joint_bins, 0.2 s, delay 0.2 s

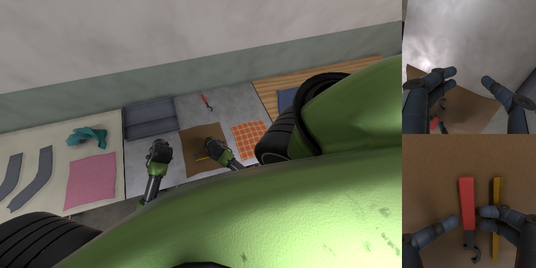R joints -24 -37 121 -26 -53 -137, 279 -174 6, -1 0 -100, -99 17 1, 29, tips 0 -24 129, 12 23 130, -12 22 130. L joints -39 -20 128 -29 -80 -133, 341 80 101, 0 0 -100, 98 17 0, 40, tips 0 29 145, 12 -28 147, -12 -28 147. Torso joints 680. Base. Head -24 67. Camera 83 -23 861, 35 -16 -92, -40 -91 0

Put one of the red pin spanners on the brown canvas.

127 127 133 129 124 126 72 128 128 129 128 128 128 128 129 129 128 128 128 128 128 128 80 128 128 128 128 128 128 128 128 128 128 128 128 128 128 128
